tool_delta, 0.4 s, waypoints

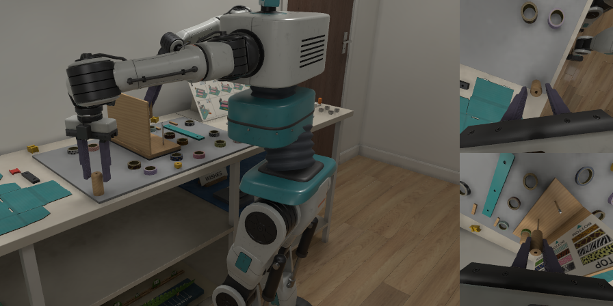R -296 411 1428, -40 91 10, -25 0 -97, 29. L -364 492 1027, 0 100 0, 97 0 -25, 50. Base. Camera 1359, 1 38 93, 100 -2 0

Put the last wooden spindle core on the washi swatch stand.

R519500542500500500472 L500499525500500500460 B500500500
